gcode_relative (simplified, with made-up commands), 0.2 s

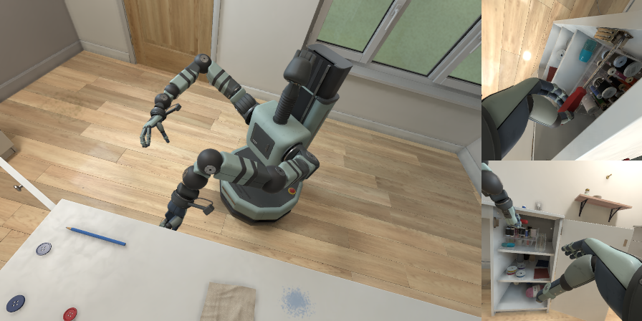R 549 -181 634, 11 79 -60, 88 20 43, 81, tips 13 -10 103, 18 89 104, 3 90 105, -11 90 102. L 701 215 693, 90 42 -12, 5 16 99, 17, tips 10 -24 104, 20 -52 105, 5 -53 105, -8 -32 49. Camera 716 444 1333, -46 -43 -78, -80 57 17

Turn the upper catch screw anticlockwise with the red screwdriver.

T2 G91 G1 X0.4 Y1.3 Z-0.5 A1.5 B-1.9 C0.1 S1.6
